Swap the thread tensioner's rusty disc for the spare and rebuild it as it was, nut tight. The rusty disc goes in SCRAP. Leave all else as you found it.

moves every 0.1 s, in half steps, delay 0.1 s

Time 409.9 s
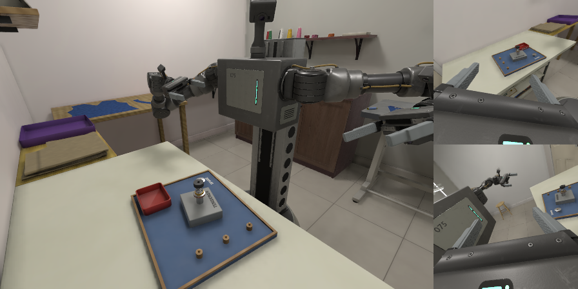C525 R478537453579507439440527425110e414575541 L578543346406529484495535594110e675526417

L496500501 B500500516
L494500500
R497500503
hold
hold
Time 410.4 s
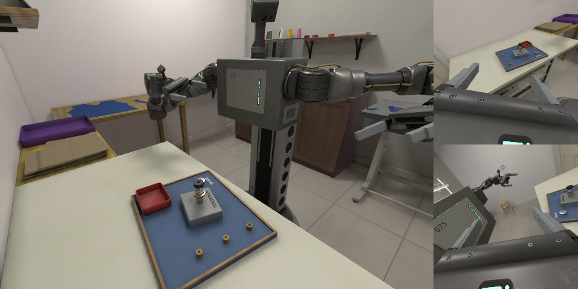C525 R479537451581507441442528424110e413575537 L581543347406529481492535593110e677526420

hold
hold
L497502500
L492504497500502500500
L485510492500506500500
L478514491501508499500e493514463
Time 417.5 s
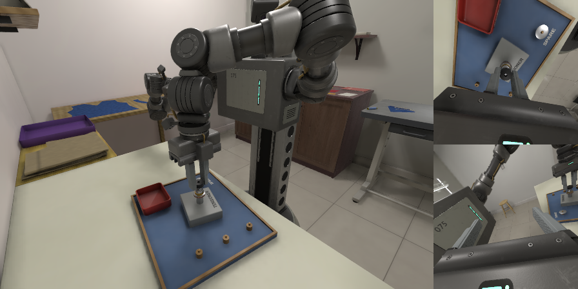C525 R479537451580507441442527424110e413575537 L485575354500600500563500577024e545491357

L500502500500374500500e501498501
L500502500500374500500e501500499
L500502500500376500500
L500500500500376500500e501500499
L500500500500376500500e501498501
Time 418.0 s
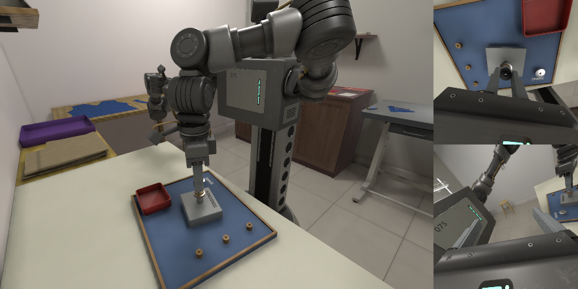C525 R479537451580507441442527424110e413575537 L485575354500600500464500593024e545491357

L500500500500376500500e501492504
L500500500500376500500
L500500500500376500500e499498501
L500500500499376499500
L500500500499378499500e500496503
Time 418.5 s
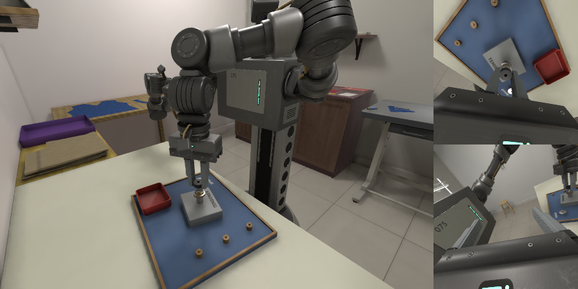C525 R479537451581507441442527424110e413575537 L485575354500600500401500515024e546491357

L500500500500378500500e499498501
L500500500500378500500e498492504
L500500500500376500500
L500500500500378500500e499504499
L500500500500378500500e497498503
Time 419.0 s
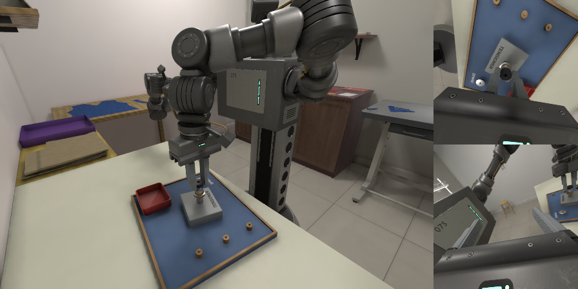C525 R479537451581507441442528424110e413575537 L485575354500600500437500423024e546491357

L500500500500376500500
L500500500500376500500e499498501
L500500500500378500500
L500500500500378500500e496494504
L500500500500376500500
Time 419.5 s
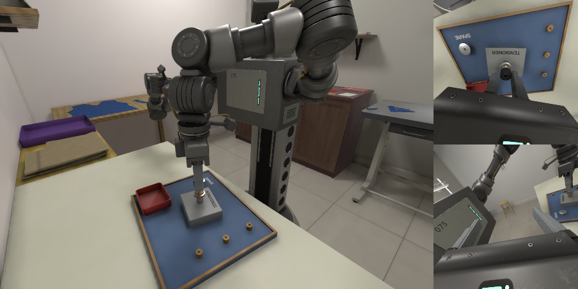C525 R479537451581507441442527424110e413575537 L485575354500600500545500411024e546491357

L500500500500382500500e499504499
L500500500500406500500
L500500500500436500510
L500500500500464500506
L500500500500486500500
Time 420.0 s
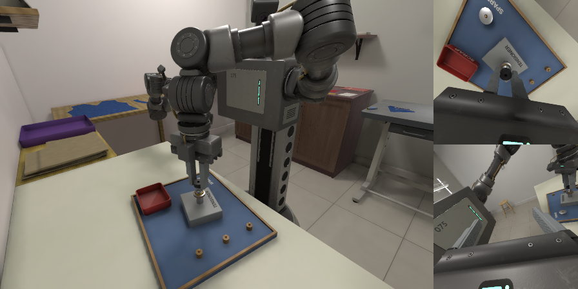C525 R479537451580507441442528424110e413575537 L485575354500600500588500452030e546493356

L499500501500520500500
L499500501500556500500
L500500500500590500500e498482510
L501500499500610500500
L501498501500618500500
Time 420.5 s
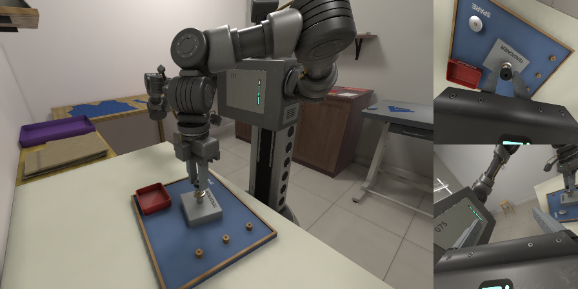C525 R479537451581507441442528424110e413575537 L485575353500600500553500415030e546490357

L500498503500622500500e497478514
L500500500500622500500
L500500500500624500500e497488508
L501500499500624500500
L501500499500624500500e499502499
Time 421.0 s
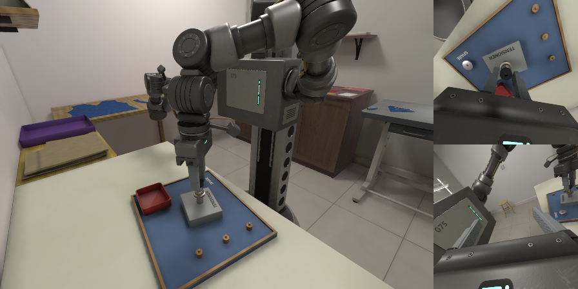C525 R479537451581507441442528424110e413575537 L485575354500600500454500411030e545486360

L501500499500622500500
L500500500500622500500e500504497
L500500500500622500500
L500500500500622500500e500504497
L500500500500624500500
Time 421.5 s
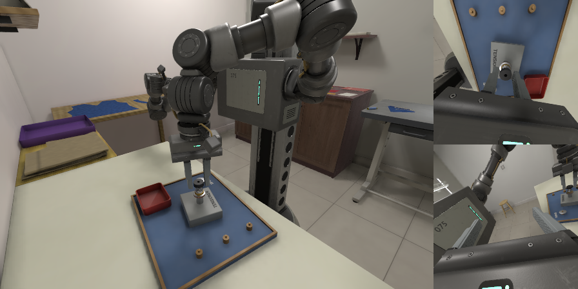C525 R479537451581507441442527424110e413575537 L485575354500600500400500506030e545486360

L501500501500622500500e500506497
L500500500500624500500
L500500500500622500500e501500499
L500498500500624500500
L501500501500624500500e501502499
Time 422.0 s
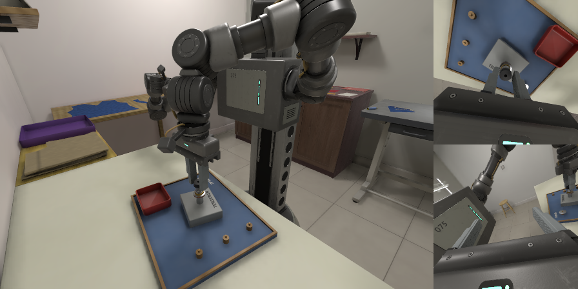C525 R479537451581507441442527424110e413575537 L485575354500600500446500584030e545486360

L500500500500624500500
L499500501501622501500e502506496
L500498500500622500500
L500500500500622500500e502504496
L501500499500622500500
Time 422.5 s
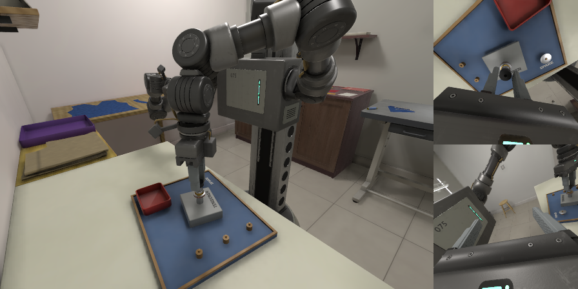C525 R479537451581507441442527424110e413575537 L485575354500600500545500589030e545486360

L500500500500624500500e502506496
L500500500500624500500
L500500500500620500500
L500498500500606500500
L501498501500586500488
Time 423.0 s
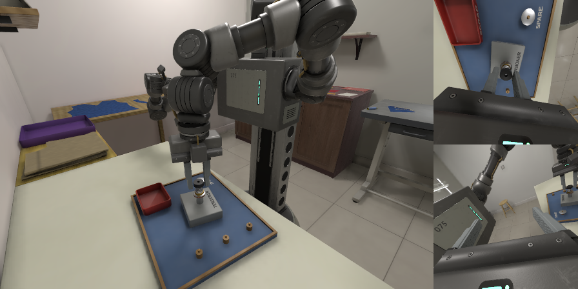C525 R479537451581507441442528424110e413575537 L485575353500600500600500509030e545485361

L500500500500554500500
L501500499500528500500
hold
hold
L499500499500500500492
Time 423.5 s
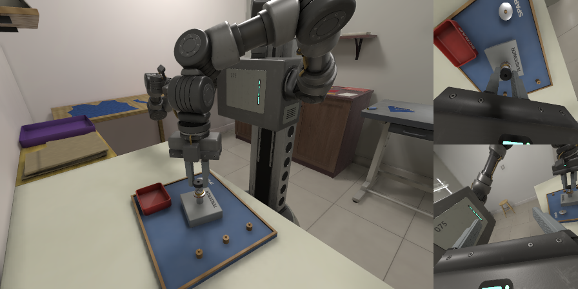C525 R479537451581507441442527424110e413575537 L485575354500600500599500483023e545483362

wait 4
L500500500500460500500
L500500500500418500500
L500500500500388500500
L500500500500382500500
L500500500500378500500
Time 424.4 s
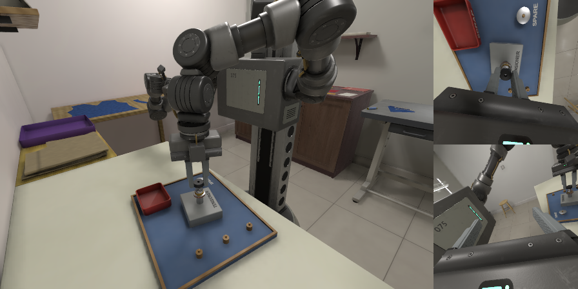C525 R479537451580507441442528424110e413575537 L485575354500600500593500537023e545487359

L500500500500378500500
L500500500500378500500
L500500500500378500500e502506496
L500500500500376500500
L500500500500378500500e501496501
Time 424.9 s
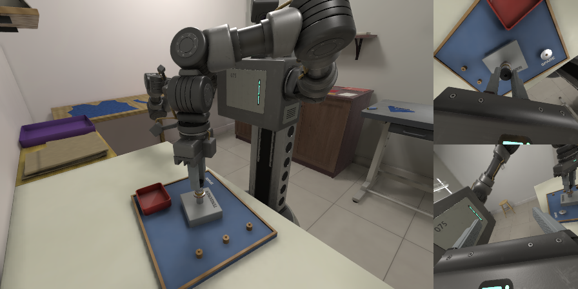C525 R479537451580507441442527424110e413575537 L485575354500600500505500600023e545490357

L500500500500376500500
L501500501500378500500e501496501
L501500501500378500500e501498501
L501500501500378500500e500494503
L501500501500378500500e500500500
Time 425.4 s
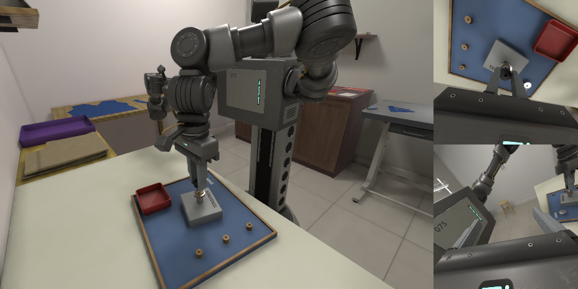C525 R479537451581507441442528424110e413575537 L485575353500600500422500562023e546490357

L501500501500378500500e499502499
L500500503500376500500e499500501
L500500503500378500500
L500500503500378500500e499498501
L499500501500378500500
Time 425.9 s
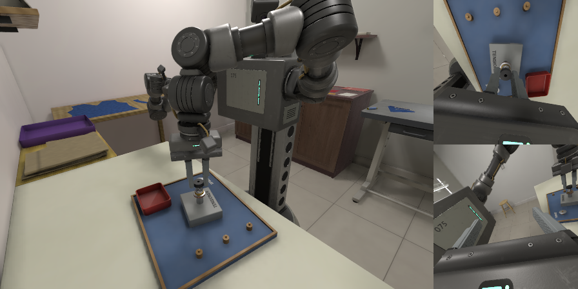C525 R479537451581507441442528424110e413575537 L486575353500600500407500464023e546491357

L499500501500376500500e497492506
L499500501500376500500
L499500501500378500500e497498503
L499500501500376500500e499498501
L499500501500376500500
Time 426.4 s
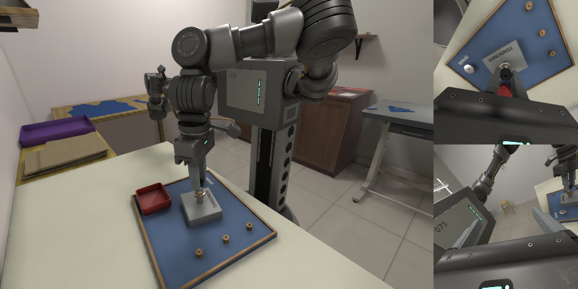C525 R479537451581507441442528424110e413575537 L486575354500600500483500401023e546490357

L499500501500376500500e497500500
L499500501500376500500
L497500500500382500500e499510496
L499500499500404500500
L499500499500434500510
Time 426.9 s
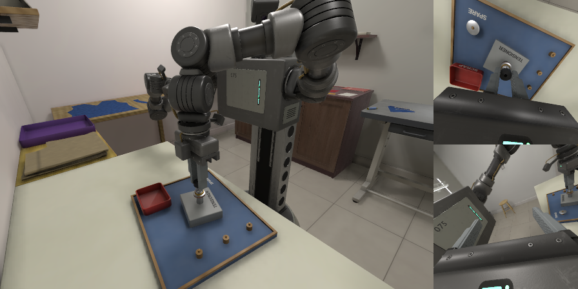C525 R479537451580507441442527424110e413575537 L486575354500600500580500440023e546492356

L499500499500464500506e500500500
hold
L500500500500520500500
L501500501500554500500e500486508
L501500501500588500500
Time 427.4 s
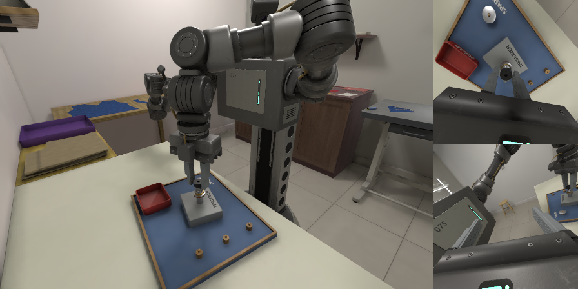C525 R479537451580507441442527424110e413575537 L485575354500600500583500445029e546491357

L500500500500610500500
L500498500500620500500e498478513
L500498500500624500500
L501498501500622500500
L500500500500622500500e500494503
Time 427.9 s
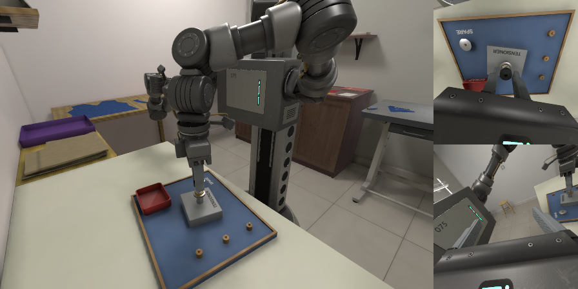C525 R479537451581507441442527424110e413575537 L485575354500600500504500400029e545486360

L500500500500624500500
L501502499500624500500e500504497
L500500500500622500500
L500500500500622500500e500506497
L500500500500624500500
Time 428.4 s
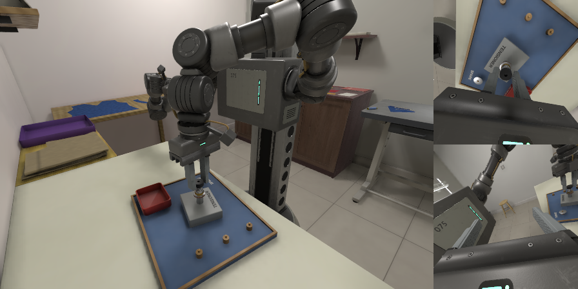C525 R479537451581507441442528424110e413575537 L485575354500600500416500446029e545486360

L501500501500622500500e502504496
L500500500500622500500
L500500500500622500500e500500500
L500500500500622500500e500500500
L500498500500622500500
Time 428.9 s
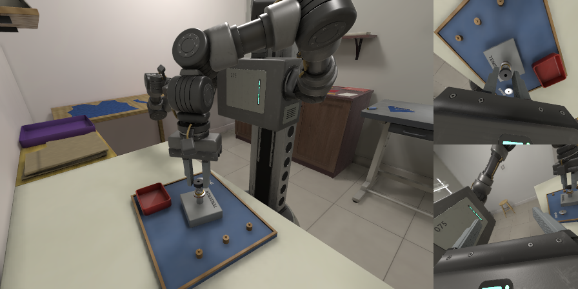C525 R479537451581507441442528424110e413575537 L485575354500600500411500546029e545486360

L500500500500622500500e501500499
L500500500500624500500
L500500500500624500500e503506497
L501500499500624500500
L500500500500622500500e503504497
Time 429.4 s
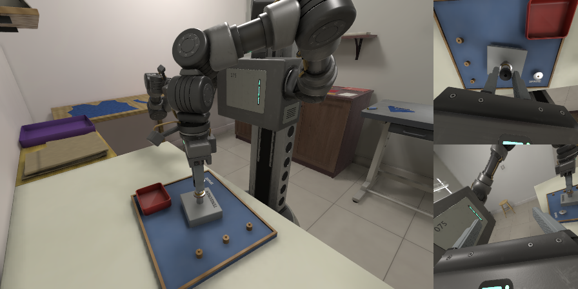C525 R479537451580507441442528424110e413576537 L485575354500600500505500600029e545486360

L500498500500624500500
L501498501500624500500e502504496
L501500501500622500500
L500500500501622499500e500506497
L500500500501620499500
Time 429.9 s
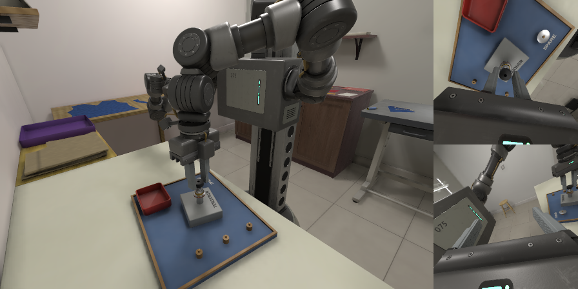C525 R479537451581507441442527424110e413575537 L485575354500600500584500555029e545486360

L500500500500606500500
L500500500500588500489
L500498500500556500500
L500498500500528500500
hold
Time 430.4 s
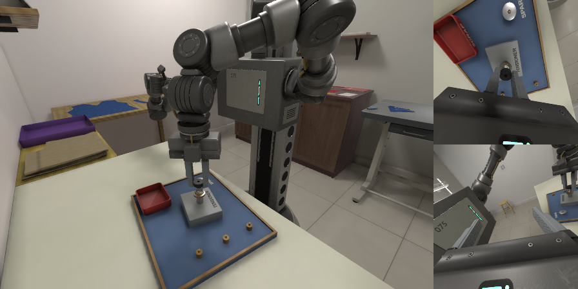C525 R479537451581507441442527424110e413575537 L485575354500600500599500485024e545484361

hold
L500498500500500500492
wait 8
L500496500500460500500
L500496500500418500500
L500496500500388500500
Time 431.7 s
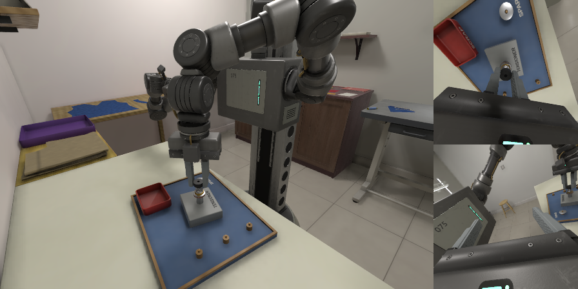C525 R479537451581507441442528424110e413575537 L485575354500600500600500499023e545486360

L500496500500382500500
L500496500500378500500
L500496500500376500500
L500496500500378500500e502506496
L500496500500378500500e500498500
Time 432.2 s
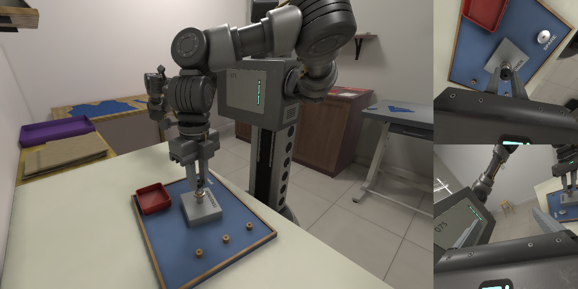C525 R479537451580507441442528424110e413575537 L485575354500600500553500585023e545490357

L500496500500378500500e500498500
L501496501500378500500e501496501
L501496501500376500500
L501496501500376500500e500494503
L501496501500376500500
